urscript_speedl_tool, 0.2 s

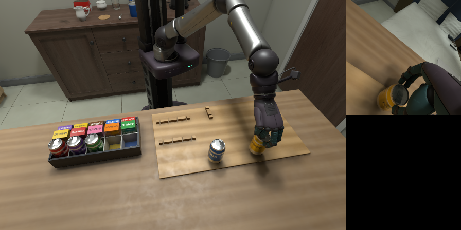R 288 514 366, 1 100 0, 17 0 -99, 43, tips 15 16 124, 24 75 126, 6 74 125, -10 40 61, -21 40 54. Base. Camera 623, -2 74 67, 100 3 0

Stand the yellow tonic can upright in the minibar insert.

speedl(in_tool([-0.030, -0.008, -0.209, 0.00, 0.00, 0.00]), a=5)
rq_move(179)
set_thumb([0.000, 0.000, 0.000])
set_index([0.000, 0.000, 0.000])
set_middle([0.000, 0.000, 0.000])
set_ring([0.000, 0.002, -0.008])
set_little([-0.002, -0.001, -0.005])
set_base([0.000, 0.000, 0.00])
